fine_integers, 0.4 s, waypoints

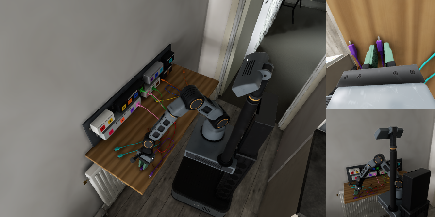R 370 384 919, 7 39 -92, 98 -20 -1, 20. Base. Camera 35 859 2099, 26 -59 -76, -92 -40 0
37049,38414,91860,-22093,-17962,-4454,1960,0,0,0

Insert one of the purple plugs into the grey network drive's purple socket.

37000,38450,91751,-22083,-17943,-4413,0,-5,0,-1
